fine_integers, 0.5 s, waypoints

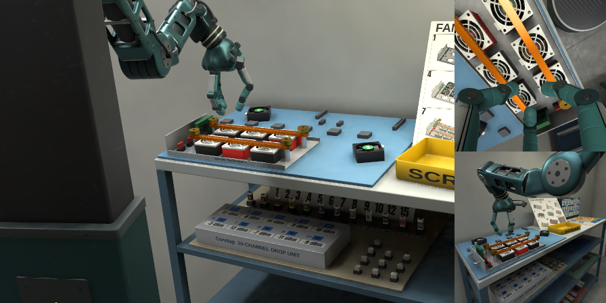R 555 -88 1001, -1 0 -100, -16 99 0, 35, tips 0 -26 152, 22 13 152, -22 13 152. Base. Camera -896 -489 1444, 90 26 -35, 24 -97 -11
55550,-8813,100078,2566,-31244,-31,3531,0,-2636,15249,2231,1288,15209,-2229,1287,15209,0,0,0

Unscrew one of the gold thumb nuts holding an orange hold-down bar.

55494,-8655,100174,2707,-31235,-8,3578,0,-2632,15253,2238,1350,15220,-2236,1349,15221,-812,-64,1668
